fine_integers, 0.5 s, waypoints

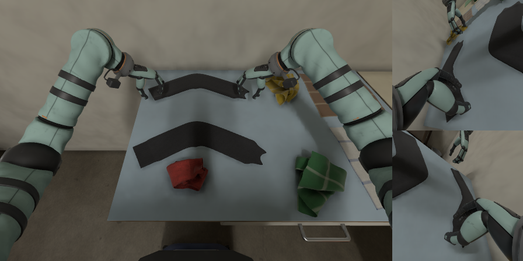R 645 -177 192, -1 -1 -100, 53 85 -1, 34, tips 13 16 104, 18 62 106, 3 63 105. L 644 147 192, -1 -1 -100, -52 85 0, 34, tips 13 -16 104, 18 -63 105, 4 -63 105. Base. Head 0 38. Camera 229 0 566, 58 0 -82, 0 -100 0
64544,-17742,19162,-8609,-30151,184,3360,1286,1632,10445,1774,6209,10573,322,6295,10507,64398,14687,19241,8531,-30092,33,3429,1276,-1614,10431,1776,-6294,10515,378,-6311,10485,0,0,0,-10,6626

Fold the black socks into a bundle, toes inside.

72152,-17507,15247,-8664,-30228,190,3338,1310,1692,10445,1771,6216,10571,309,6266,10505,72027,15887,15097,8564,-30158,28,3452,1269,-1644,10430,1773,-6304,10514,375,-6304,10489,20,-1,0,10,6634
